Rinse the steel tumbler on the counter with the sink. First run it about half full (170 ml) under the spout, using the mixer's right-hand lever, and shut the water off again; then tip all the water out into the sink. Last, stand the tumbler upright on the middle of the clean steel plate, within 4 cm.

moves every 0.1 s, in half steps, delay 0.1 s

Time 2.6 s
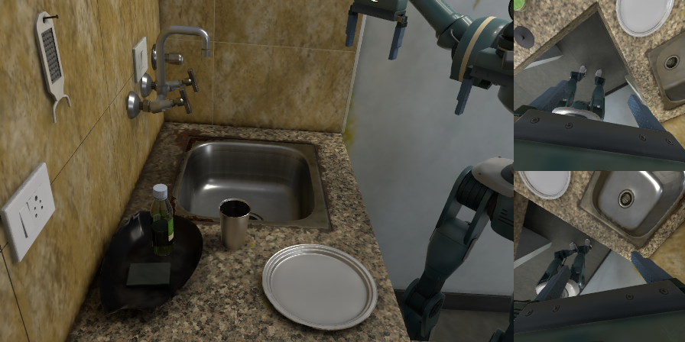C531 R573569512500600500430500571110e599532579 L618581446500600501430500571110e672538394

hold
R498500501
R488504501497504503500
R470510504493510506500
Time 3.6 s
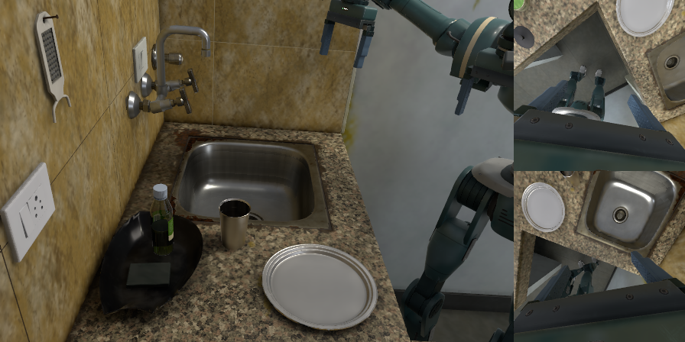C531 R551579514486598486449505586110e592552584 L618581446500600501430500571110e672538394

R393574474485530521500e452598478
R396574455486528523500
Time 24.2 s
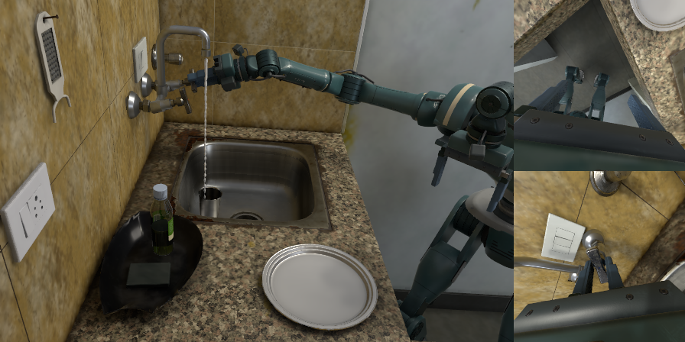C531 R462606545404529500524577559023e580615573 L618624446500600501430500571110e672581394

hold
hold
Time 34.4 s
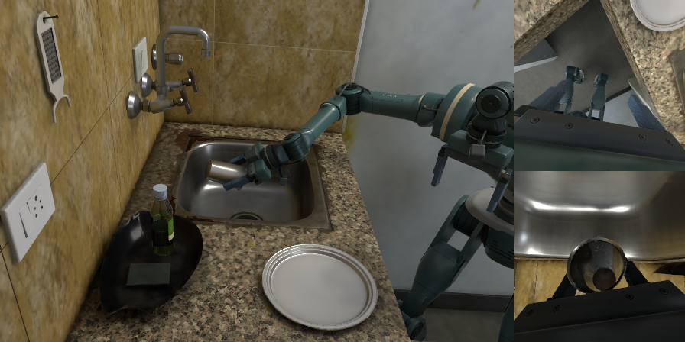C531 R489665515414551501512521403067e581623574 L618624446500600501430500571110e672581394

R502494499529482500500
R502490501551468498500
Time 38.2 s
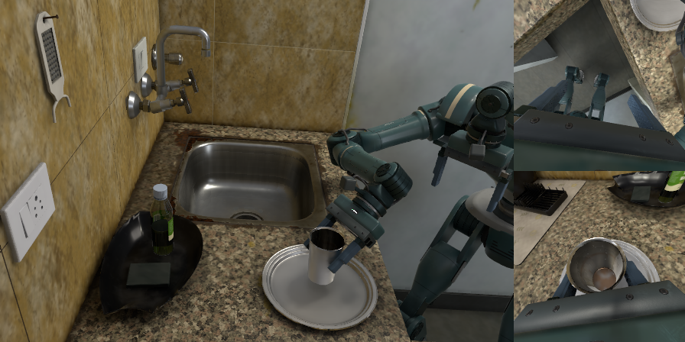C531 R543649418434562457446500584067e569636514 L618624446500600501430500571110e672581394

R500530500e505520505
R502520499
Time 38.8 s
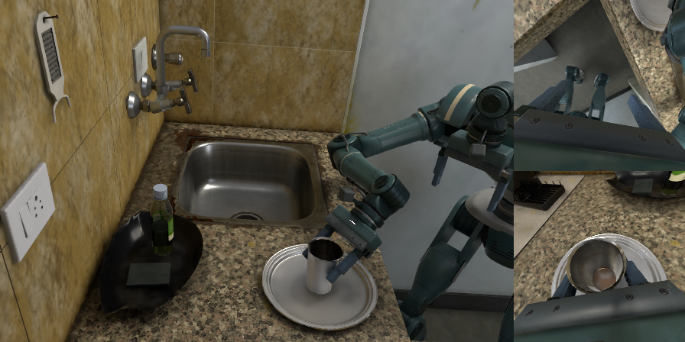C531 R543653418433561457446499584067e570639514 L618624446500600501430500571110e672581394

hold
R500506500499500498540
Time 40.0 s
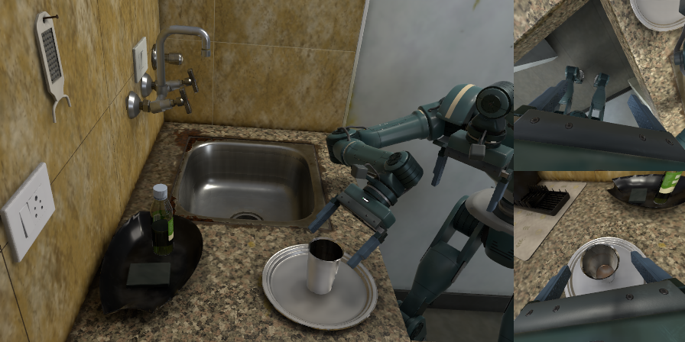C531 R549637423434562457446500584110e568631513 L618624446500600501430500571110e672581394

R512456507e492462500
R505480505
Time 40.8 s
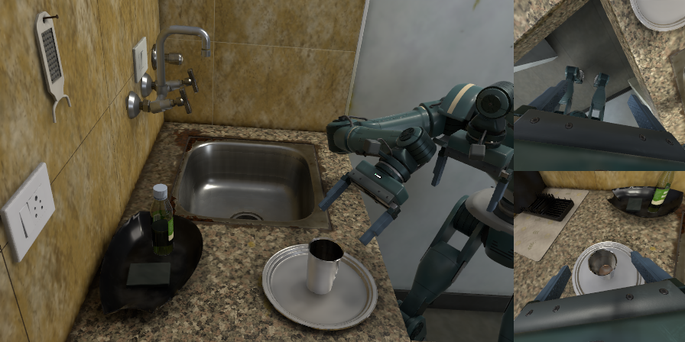C531 R552629424434562457446500584110e567626513 L618624446500600501430500571110e672581394

hold
hold
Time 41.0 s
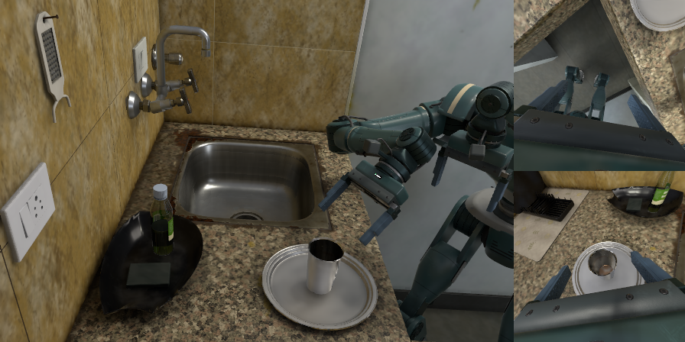C531 R552629424434562457446500584110e567626513 L618624446500600501430500571110e672581394

hold
hold
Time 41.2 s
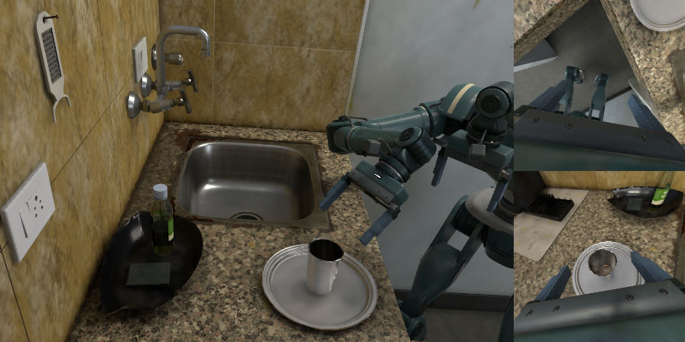C531 R552629424434562457446500584110e567626513 L618624446500600501430500571110e672581394

hold
hold
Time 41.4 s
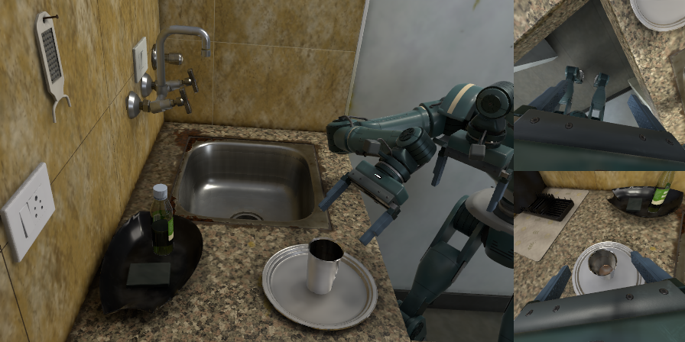C531 R552629424434562457446500584110e567626513 L618624446500600501430500571110e672581394

hold
hold
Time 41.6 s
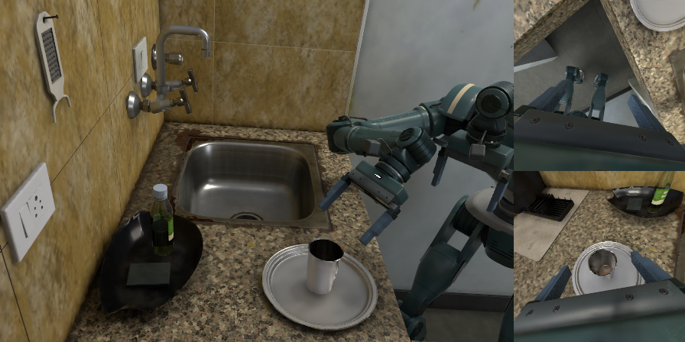C531 R552629424434562457446500584110e567626513 L618624446500600501430500571110e672581394

hold
hold
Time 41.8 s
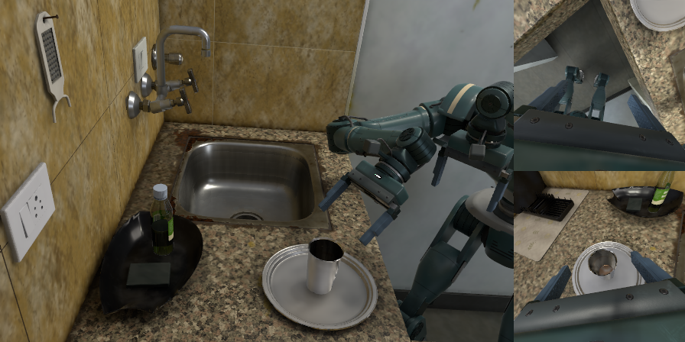C531 R552629424434562457446500584110e567626513 L618624446500600501430500571110e672581394

done
